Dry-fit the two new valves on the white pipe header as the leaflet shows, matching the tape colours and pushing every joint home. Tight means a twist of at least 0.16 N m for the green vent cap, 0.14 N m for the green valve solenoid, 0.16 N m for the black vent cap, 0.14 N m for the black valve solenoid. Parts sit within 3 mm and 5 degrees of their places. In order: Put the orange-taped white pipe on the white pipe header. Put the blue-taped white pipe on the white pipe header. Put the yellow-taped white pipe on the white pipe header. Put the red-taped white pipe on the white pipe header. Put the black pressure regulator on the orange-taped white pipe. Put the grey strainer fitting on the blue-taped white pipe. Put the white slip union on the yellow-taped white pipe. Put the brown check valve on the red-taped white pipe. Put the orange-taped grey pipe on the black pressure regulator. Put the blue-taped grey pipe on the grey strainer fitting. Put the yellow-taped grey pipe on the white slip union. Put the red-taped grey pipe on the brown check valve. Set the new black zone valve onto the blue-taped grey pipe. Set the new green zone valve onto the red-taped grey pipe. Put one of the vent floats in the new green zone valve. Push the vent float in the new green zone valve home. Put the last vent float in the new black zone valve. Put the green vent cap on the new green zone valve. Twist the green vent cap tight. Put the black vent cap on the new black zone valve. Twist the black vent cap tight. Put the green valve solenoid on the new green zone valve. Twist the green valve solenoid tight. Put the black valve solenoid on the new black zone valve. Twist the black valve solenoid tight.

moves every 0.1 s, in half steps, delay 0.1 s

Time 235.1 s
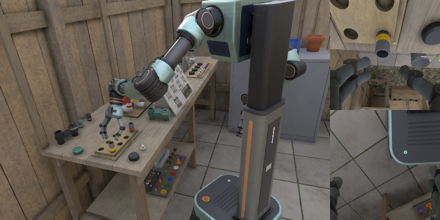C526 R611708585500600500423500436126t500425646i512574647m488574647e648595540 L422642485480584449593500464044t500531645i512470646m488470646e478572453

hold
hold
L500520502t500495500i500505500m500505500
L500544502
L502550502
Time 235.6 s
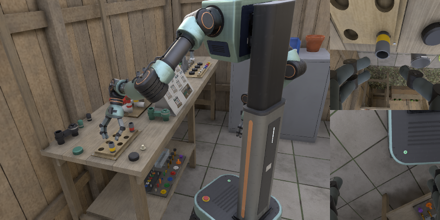C526 R611708585500600500423500436126t500425646i512574647m488574647e648595540 L422644485480584449593500464043t500530645i512471646m488470646e480574454

L502538500t500496500i500504500m500505500
L502524500t500496500i500504500m500505500
L502512500t500496500i500504500m500505500
L502504500t500496500i500504500m500505500
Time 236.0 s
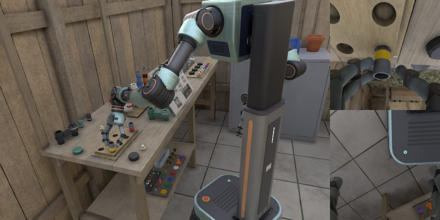C526 R611708585500600500423500436126t500425646i512574647m488574647e648595540 L422652485481584449593500464031t500524645i512476646m488477646e484582458

Lt500496500i500504500m500505500
Lt500496500i500504500m500505500
Lt500496500i500504500m500505500
Lt500495499i500504499m500504499
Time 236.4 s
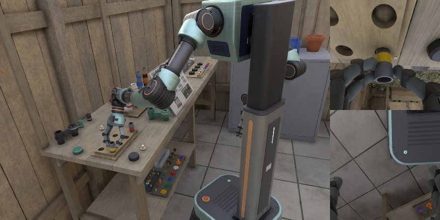C526 R611708585500600500423500436126t500425646i512574647m488574647e648595540 L422653485480584449593500464022t500520645i512480647m488482647e485583458

Lt500481492i500514495m500514494
Lt500470483i500524489m500524488
Lt500467480i500527487m500527487
Lt500467481i500528487m500527487
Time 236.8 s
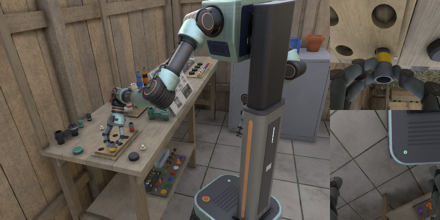C526 R611708585500600500423500436126t500425646i512574647m488574647e648595540 L422653485480584449593500464017t500517644i512482646m488483646e485582458

Lt500469482
L504494501
L504480501
L504462503
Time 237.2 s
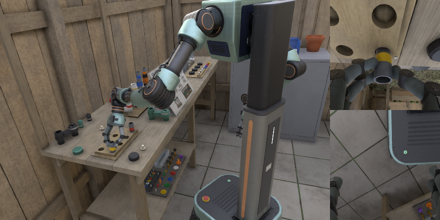C526 R611708585500600500423500436126t500425646i512574647m488574647e648595540 L422653485480584449593500464017t500516644i512482646m488483646e484582458

L504434513498510500500
L504414531500520500500
L508420558500530500500
L508440582500536500500
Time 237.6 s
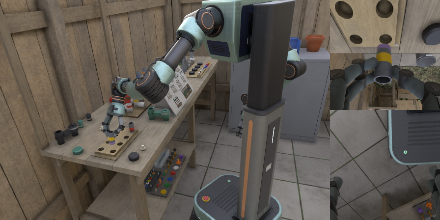C526 R611708585500600500423500436126t500425646i512574647m488574647e648595540 L423639490475584451589500455017t500516644i512482646m488483646e479573453

L510454598500540500500
L510462602500544500500
L511468605500548500500
L511470603500548502500
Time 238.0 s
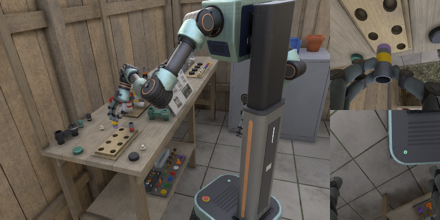C526 R611708585500600500423500436126t500425646i512574647m488574647e648595540 L425630510462584461571500430017t500516644i512482646m488483646e482583461

L511468605500552502500
L510468602498554502500
L510468600498554500500
L509468602500556500500
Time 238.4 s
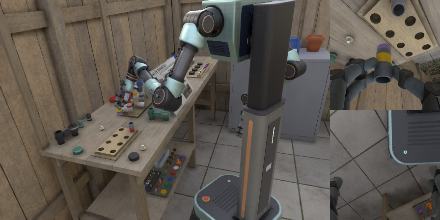C526 R611708585500600500423500436126t500425646i512574647m488574647e648595540 L427623532450583478540500409017t500516644i512482646m488483646e491597476

L510468602500556500500
L510470600500558500500
L510470602500558500500
L510468602502556500500
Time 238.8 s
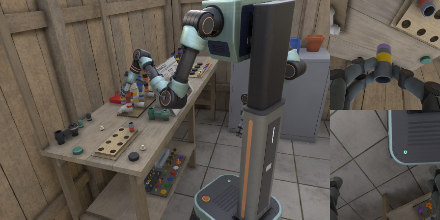C526 R611708585500600500423500436126t500425646i512574647m488574647e648595540 L429617555445584499500500400017t500516644i512482646m488483646e497603492

L508468600502554500500
L506470600500552502500
L508470600500550502500
L508468602500550500500
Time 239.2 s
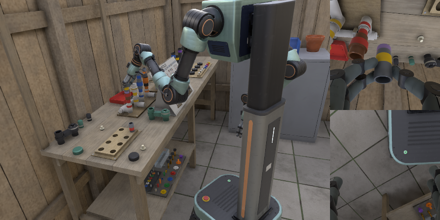C526 R611708585500600500423500436126t500425646i512574647m488574647e648595540 L431611577449583520463500407017t500516644i512482646m488483646e499604508

L508468602500548500500
L508468600502544500500
L508472602502540500500
L507482594500534500500
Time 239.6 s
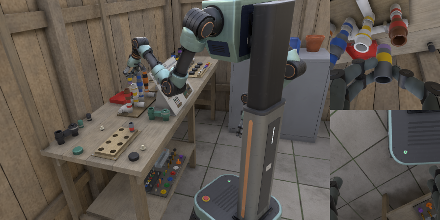C526 R611708585500600500423500436126t500425646i512574647m488574647e648595540 L433605599459583536434500425017t500516644i512482646m488483646e499600524

L506498568500524500500
L505514537502516500500
L502512512502508500500
L502504500
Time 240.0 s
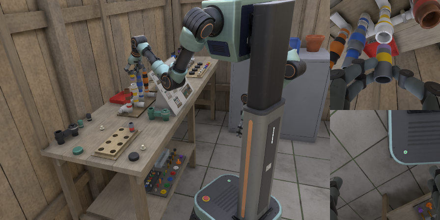C526 R611708585500600500423500436126t500425646i512574647m488574647e648595540 L434606612465584542423500437017t500516644i512482646m488483646e498596534

hold
hold
hold
hold
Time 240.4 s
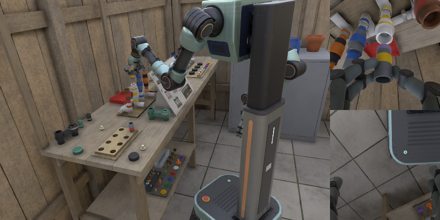C526 R611708585500600500423500436126t500425646i512574647m488574647e648595540 L434606612465583543422500437017t500516644i512482646m488483646e498596534

L501498496
hold
L501498496
hold
hold
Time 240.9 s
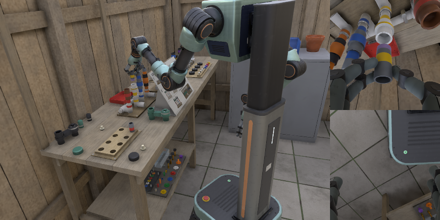C526 R611708585500600500423500436126t500425646i512574647m488574647e648595540 L434606612465583543422500437017t500516644i512482646m488483646e498596534

hold
L500508502493500495500
L499518506487500492500
L499518506491500493500
L502514502
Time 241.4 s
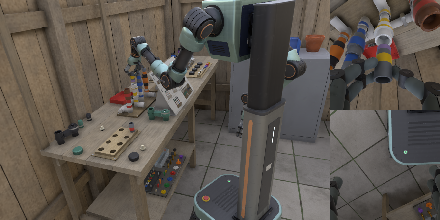C526 R611708585500600500423500436126t500425646i512574647m488574647e648595540 L434608612468586539422499437017t500516644i512482646m488483646e497594536

L502508498500500500500t500470483i500529486m500528486
L503510496
L502516498
L502526498
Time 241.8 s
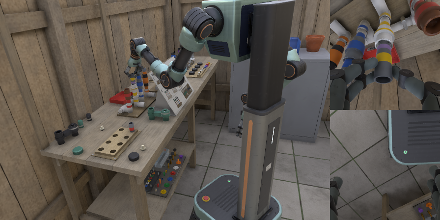C526 R611708585500600500423500436126t500425646i512574647m488574647e648595540 L434611613469587537422499437017t500516644i512482646m488484646e498595536

L502532500
L502538498
L500542498
L503548496
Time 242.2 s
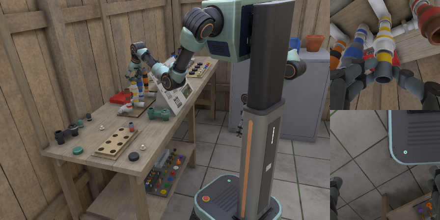C526 R611708585500600500423500436126t500425646i512574647m488574647e648595540 L434617613469587537422499437017t500516644i512482646m488484646e499596534

L503550496t500469482i500527489m500527488
L500546498
L498524500
L500502498
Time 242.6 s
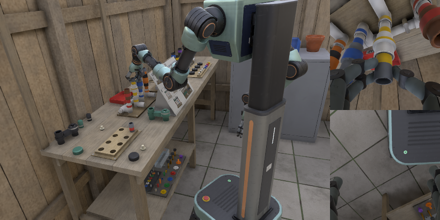C526 R612708584499600500423500436126t500425646i512574647m488574647e648595540 L434618613467586540423499437016t500516643i512482645m488484646e500597533

L500494498
L500492498
L502490498
hold
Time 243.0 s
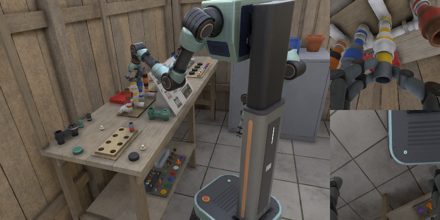C526 R611708585500600500423500436126t500425646i512574647m488574647e648595540 L434618613469588537422500437017t500516643i512482646m488483646e499596534

hold
hold
L500494498t500483493i500514495m500514495
Lt500500499i500501500m500501500
Lt500501500i500499500m500499500
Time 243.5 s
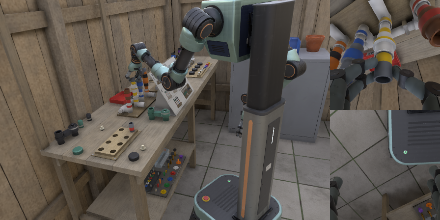C526 R611708585500600500423500436126t500425646i512574647m488574647e648595540 L434617613469588537422500437017t500517644i512482646m488483646e499596534

L500492498t500502500i500497500m500498500
L502480498t500503500i500497500m500497500
L503468494t500509500i500493499m500491499
L504460472498496498500t500512501i500490500m500488500
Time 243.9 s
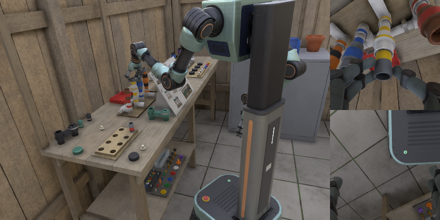C526 R611708585500600500423500436126t500425646i512574647m488574647e648595540 L434615613469587538422499437023t500520644i512478647m488481647e499596534

L506462444498492498500t500509501i500492500m500491500
L508488416498488498500i500496500
L508520400498486498500
L509536392498484498500
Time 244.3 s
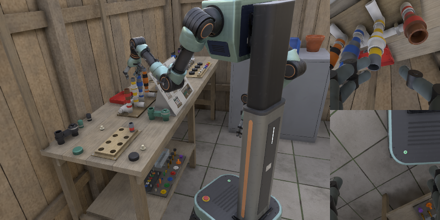C526 R611708585500600500423500436126t500425646i512574647m488574647e648595540 L435609603468588535426500433043t500530645i512470647m488470647e497598529

L509538394498482498500t500501500
L509536398498480498500
L511538396496478497500
L511538396497478495500
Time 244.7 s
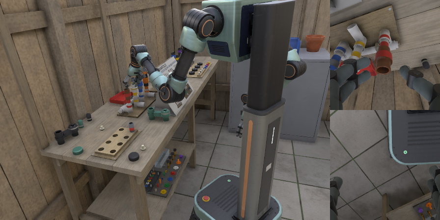C526 R611708585500600500423500436126t500425646i512574647m488574647e648595540 L436617581465589530435500424044t500531645i512470646m488470647e496603506

L509536396499480496500
L509536396498480498500
L509538394498480498500
L509538396498480498500
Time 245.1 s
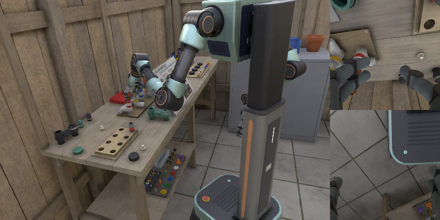C526 R611708585500600500423500436126t500425646i512574647m488574647e648595540 L437625559463590523448500415044t500531645i512470646m488470647e493598478

L508536400499482496500
L508542402499484496500
L509546410498486498500
L507544438500490498500
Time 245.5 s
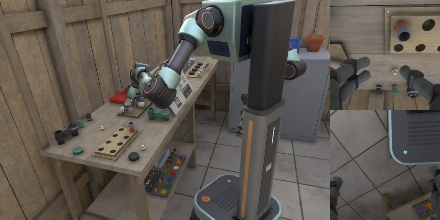C526 R611708585500600500423500436126t500425646i512574647m488574647e648595540 L438634537462591517459500409044t500531645i512470646m488470647e484577452

L505534468500494498500
L501518490
L500506498
hold
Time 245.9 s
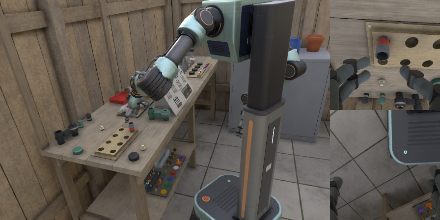C526 R611708585500600500423500436126t500425646i512574647m488574647e648595540 L438642528462591515464500407044t500531645i512470646m488470647e483568446

hold
hold
hold
L501496504
hold
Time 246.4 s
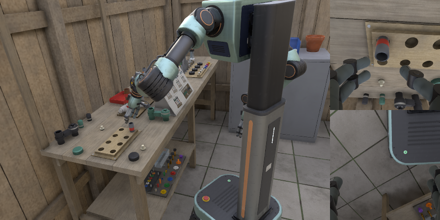C526 R611708585500600500423500436126t500425646i512574647m488574647e648595540 L438642528462591515464500407044t500531645i512470646m488470647e483568446

hold
hold
L502522502t500496500i500505500m500505500
L502546502500498502500
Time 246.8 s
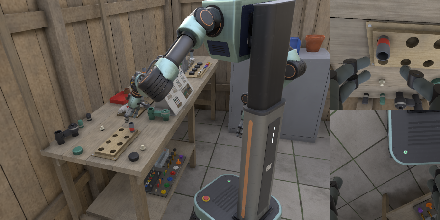C526 R611708585500600500423500436126t500425646i512574647m488574647e648595540 L438642528462591515464500407044t500531645i512470646m488470647e483569446

L504550501t500496500m500505500
L502538500t500496500i500505500m500505500
L502524500t500496500i500505500m500505500
L502514500t500496500m500505500
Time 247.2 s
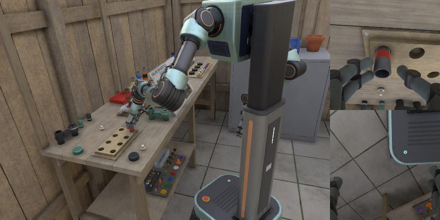C526 R611708585500600500423500436126t500425646i512574647m488574647e648595540 L438652528461591514465500406033t500526645i512476646m488476647e493581450

Lt500496500i500505500m500505500
Lt500496500i500505500m500505500
Lt500496500m500505500
Lt500496500i500505500m500505500
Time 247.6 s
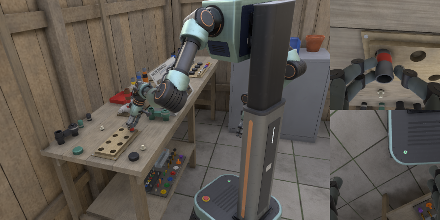C526 R611708585500600500423500436126t500425646i512574647m488574647e648595540 L438653528461591514465500406023t500521645i512481646m488482647e495583450

Lt500501500i500501500m500501500
Lt500488495i500510496m500510496
Lt500475488i500519492m500520491
Lt500466480i500527487m500527486
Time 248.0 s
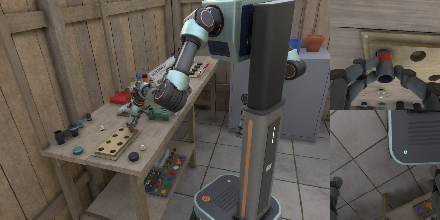C526 R611708585500600500423500436126t500425646i512574647m488574647e648595540 L438653528461591514465500406019t500520645i512483646m488484646e495583450

Lt500468482m500526487
Lm500527487
L500496500i500527487
L500482500
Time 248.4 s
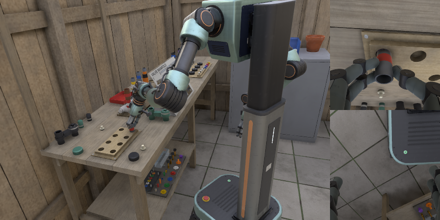C526 R611708585500600500423500436126t500425646i512574647m488574647e648595540 L438653528461591514465500406017t500517644i512483646m488484646e495583450

L499464504
L497438518500502500500
L495422538500506500500
L487424561500508500500
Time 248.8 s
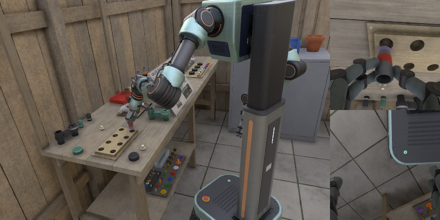C526 R611708585500600500423500436126t500425646i512574647m488574647e648595540 L438644531461591515464500407016t500517644i512484646m488484646e490578449

L483432578500510500500
L483438587500510500500
L483440589500510500500
L483440589500512500500
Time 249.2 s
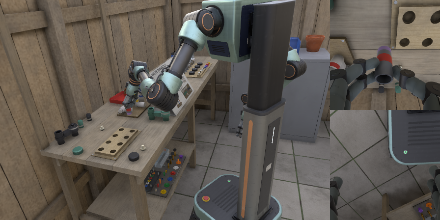C526 R611708585500600500423500436126t500425646i512574647m488574647e648595540 L435630547463591518457500410016t500517644i512484646m488484646e487587462

L482440586500512500500
L482442584500512500500
L484442585500512500500
L484442585500510502500
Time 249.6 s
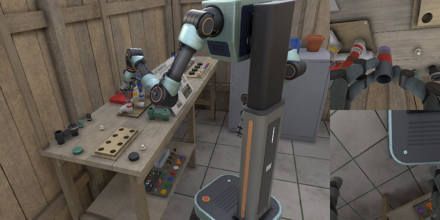C526 R611708585500600500423500436126t500425646i512574647m488574647e648595540 L431618566465591521449500414016t500517644i512484646m488484646e488598488

L483440587500510502500
L483442587500510500500
L484452583500508500500
L487476563500506500500
